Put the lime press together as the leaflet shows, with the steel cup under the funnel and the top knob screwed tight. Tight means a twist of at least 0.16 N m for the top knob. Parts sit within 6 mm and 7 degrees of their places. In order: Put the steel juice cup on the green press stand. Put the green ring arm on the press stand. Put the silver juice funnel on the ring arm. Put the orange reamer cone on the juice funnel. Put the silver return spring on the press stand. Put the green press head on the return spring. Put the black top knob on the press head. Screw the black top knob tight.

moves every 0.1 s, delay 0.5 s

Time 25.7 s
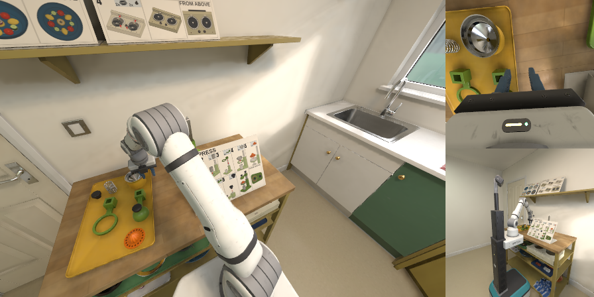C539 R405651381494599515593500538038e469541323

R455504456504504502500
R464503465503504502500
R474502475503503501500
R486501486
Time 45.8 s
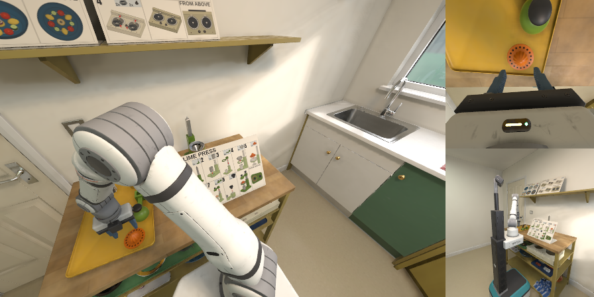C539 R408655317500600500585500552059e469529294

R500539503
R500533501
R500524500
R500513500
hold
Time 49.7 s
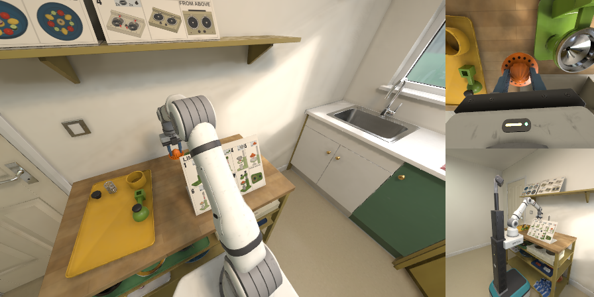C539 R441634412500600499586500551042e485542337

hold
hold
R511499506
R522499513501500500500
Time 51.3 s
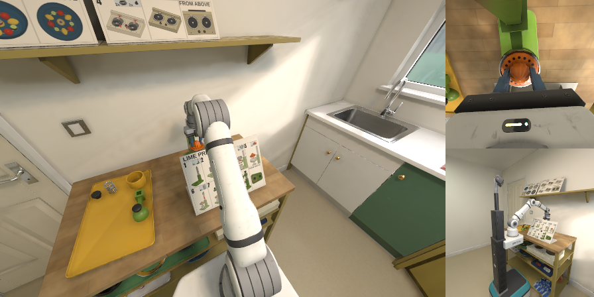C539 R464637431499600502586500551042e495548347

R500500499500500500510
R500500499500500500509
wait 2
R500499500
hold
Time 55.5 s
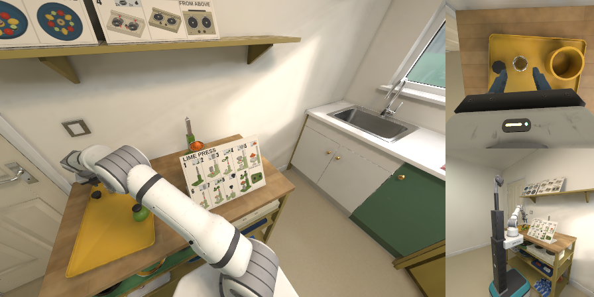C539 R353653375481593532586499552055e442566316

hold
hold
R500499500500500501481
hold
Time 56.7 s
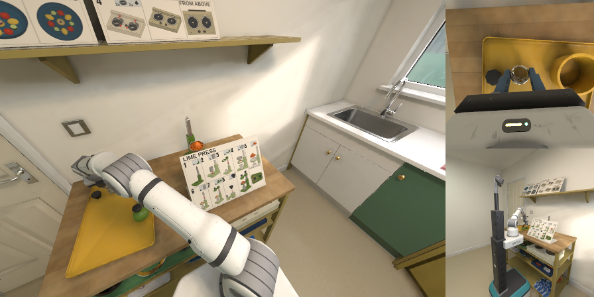C539 R350664380480593532586501551040e439576320

R516456511
R530455522
R540457531
R546461534500500499500
R548463535
R548464535
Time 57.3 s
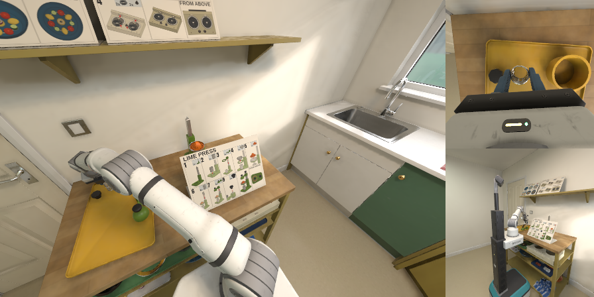C539 R351658381480593532586501552040e440573320

R548464536
R548464536
R548463536
R548463535
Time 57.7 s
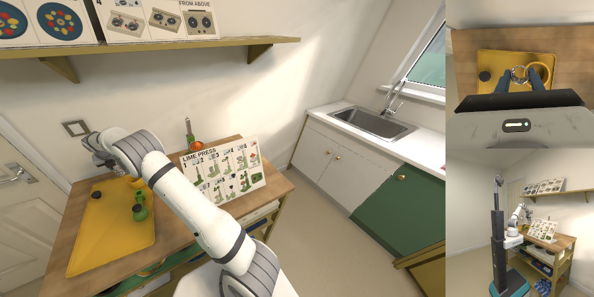C539 R368640393480593532586501552040e451559323

R548464535501500500500
R548464535
R548464536
R548463536
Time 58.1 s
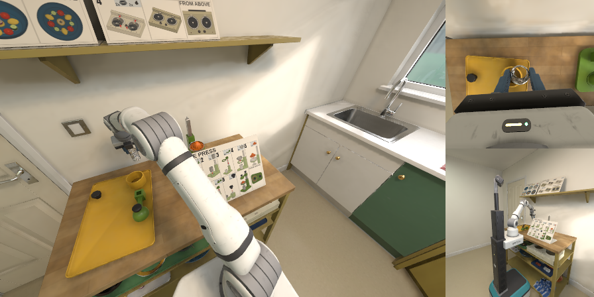C539 R387625408480593532586501552040e463548327

R548464536
R548464535
R546466534
R542469531
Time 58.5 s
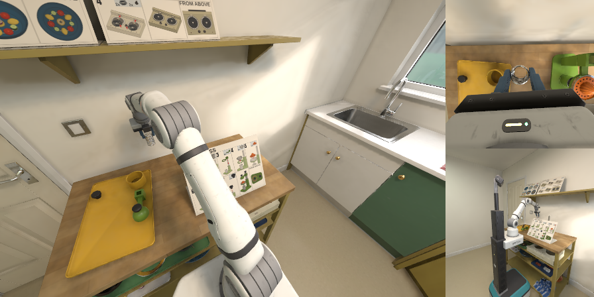C539 R407611422480593532586500552040e475543331

R534475525501500499500
R525481518
R513489510
hold
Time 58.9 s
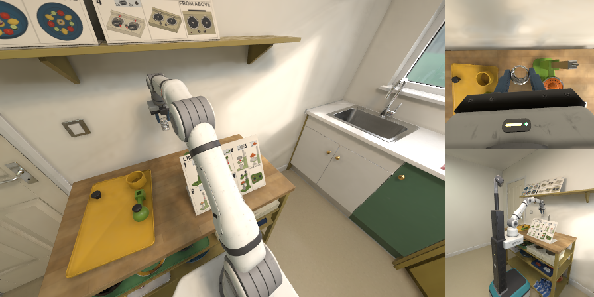C539 R426596436480593532586500552040e484542336

hold
hold
hold
R509500506
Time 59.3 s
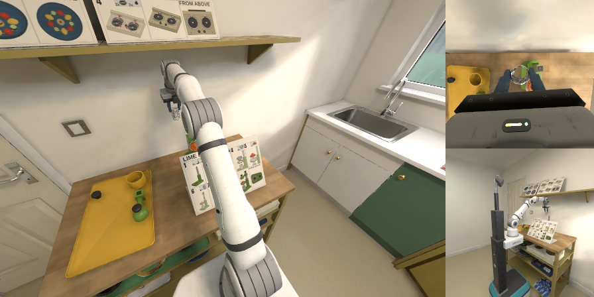C539 R439587446481593533586500552040e489545342

R518500512
R525501516499500500500
R525501516
R519504512
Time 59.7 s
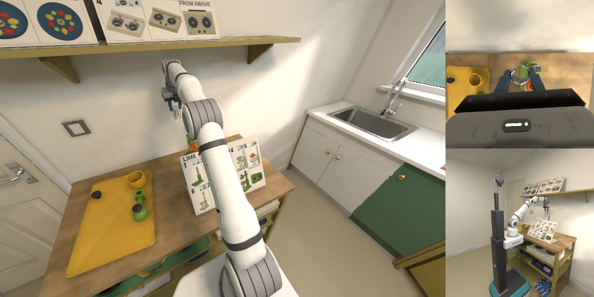C539 R439586446481593533586499552040e489546343

R512508508500501500500
R506514503
R502519501
R501526500
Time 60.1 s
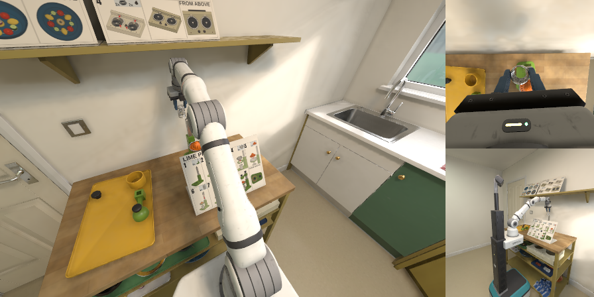C539 R446587451481593532586500552040e491548346

R500533500
R500539500
R500541500
R501541499
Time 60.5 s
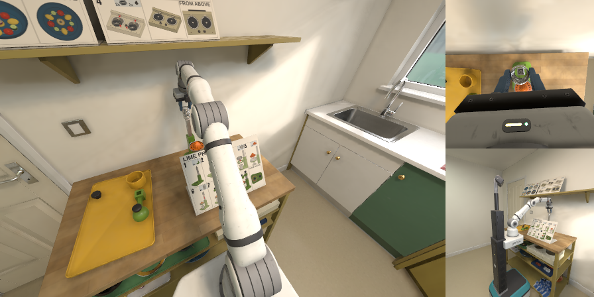C539 R451591454481593532586500551040e494549348

R501540499
R500533500
R500523500
R500511499
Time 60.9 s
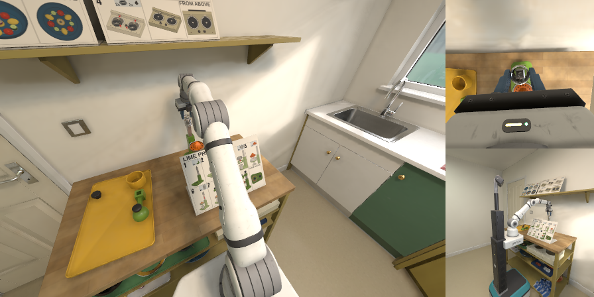C539 R451605454481593532586500551040e494548347

R500503499
hold
hold
hold
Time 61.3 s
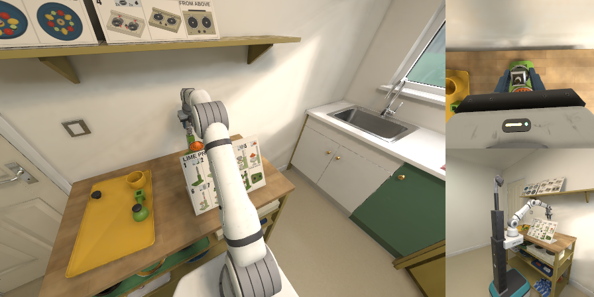C539 R451619454481593532586500551040e494549348

hold
hold
R500501500500500500513
hold
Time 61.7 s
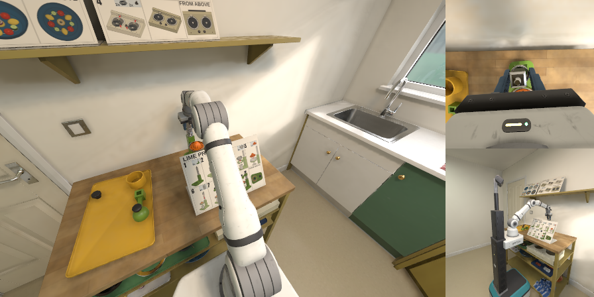C539 R451621454481593532586500551040e494550349

hold
R500501500
hold
hold
hold
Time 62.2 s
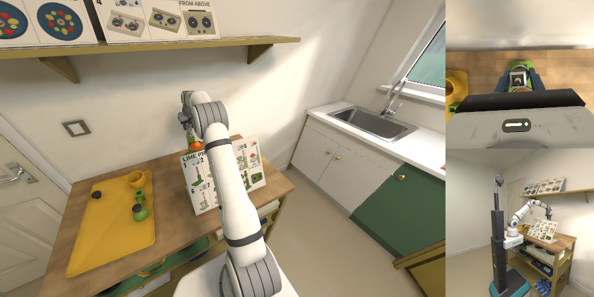C539 R451621454481593533586500551040e494550349

hold
R506489490
R510481478
R503484461499501499500
R489499449498502499500
R475514444497502498500
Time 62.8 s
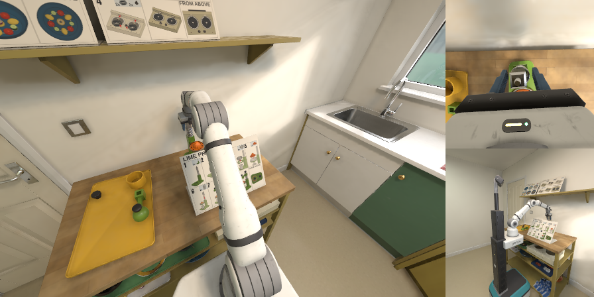C539 R451622454481593532586500551053e494550349

R470521443497502498482
R468524443497503498500
R467525444497503499500
R466525444496503499500
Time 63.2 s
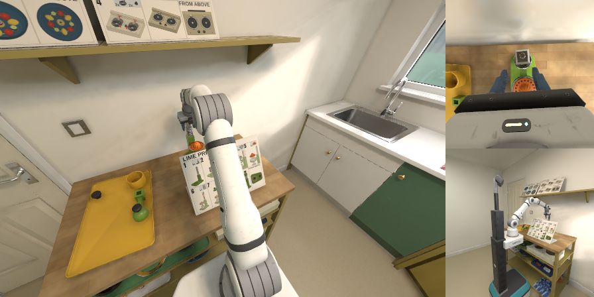C539 R452617443482593532586500550053e495542342

R467525444496503499500
R467525443497503499500
R466525443497502499500
R466525443496502499500
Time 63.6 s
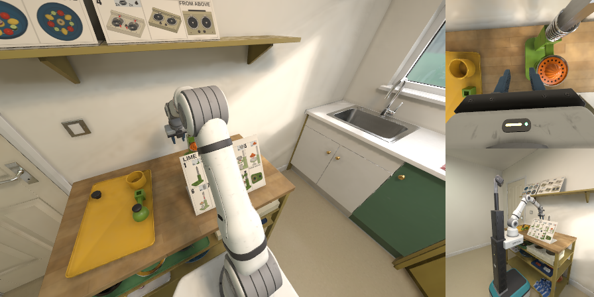C539 R440625420485594530588499547036e492533329

R467525444496503499500
R467525444497503498500
R467524444497502499500
R468523446497502499500
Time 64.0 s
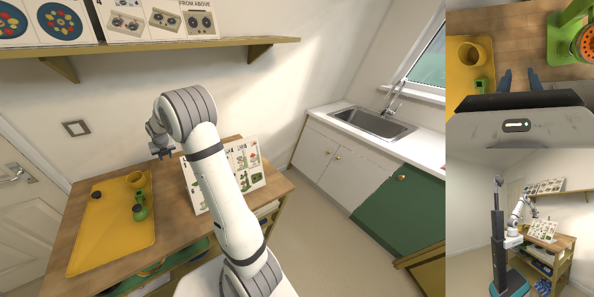C539 R428634400487596527590500544035e485531321

R471522450497502499500
R476518459497502499500
R482513470
R491506485
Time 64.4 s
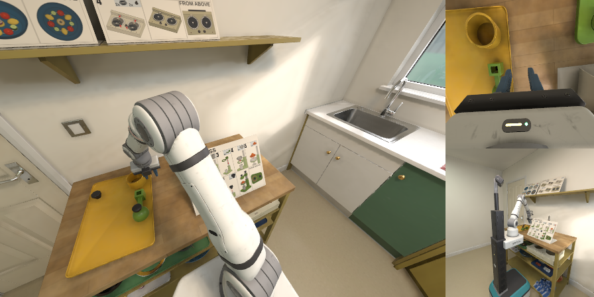C539 R413646375491597523592499540035e477532314

hold
R500500500
R500500500499501500500
hold
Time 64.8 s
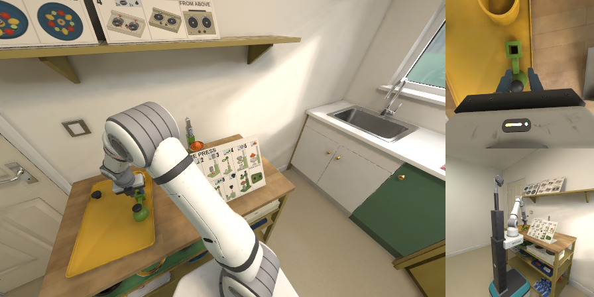C539 R403653358493598520593499538035e467535309

hold
R499512505
R498525510500500501500
R497536512
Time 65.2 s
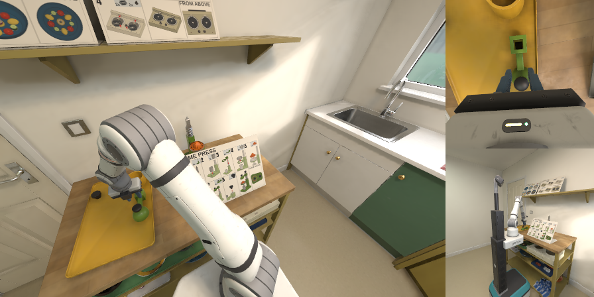C539 R400655354493598519593499537035e465536307

R497537510
R497532507
R498524505
R499512503
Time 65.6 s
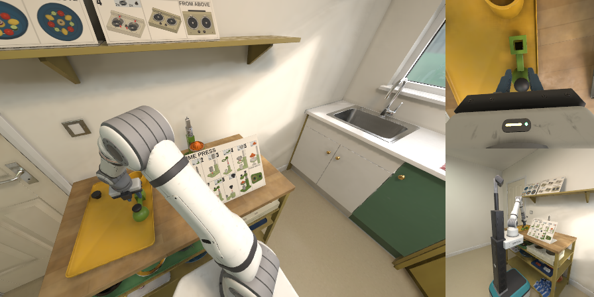C539 R400656354493598519593500536035e464537308

R500504500
hold
R500500499500500500475
hold
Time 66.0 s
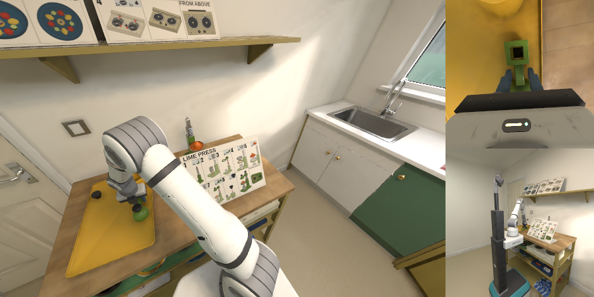C539 R399672359492598519593500537035e458545314

hold
hold
hold
hold
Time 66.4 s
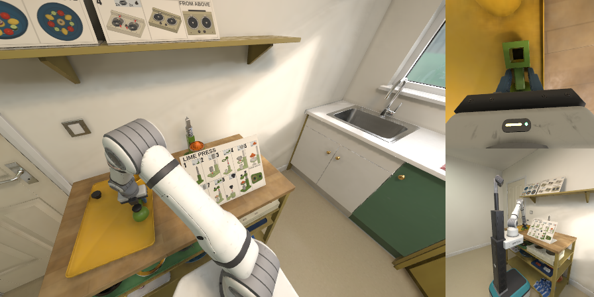C539 R399674359492598519593500536035e456547315

hold
hold
R501485501
R502470504
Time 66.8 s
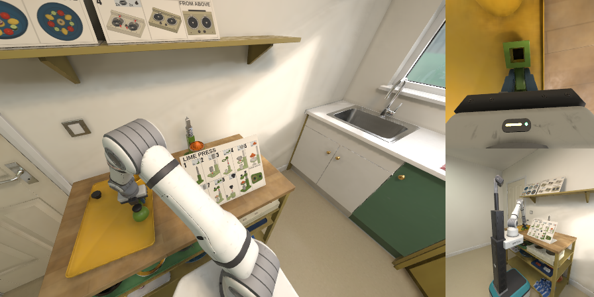C539 R399674359492598519593500536020e456547315

R508456514501499501500
R515452526500498500500
R521453538500498500500
R523455544500497500500
R525458546500497500500
R525458546500497499500
